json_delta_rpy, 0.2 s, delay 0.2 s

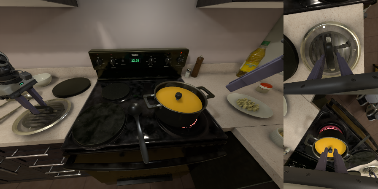R 407 -293 266, 38 29 -88, -60 80 0, 20. L 500 545 60, 0 0 -100, -100 -8 0, 42. Base. Head 0 39. Camera 156 0 433, 78 0 -63, 0 -100 0

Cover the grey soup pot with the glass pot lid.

{"left": {"grip": 0.07}}
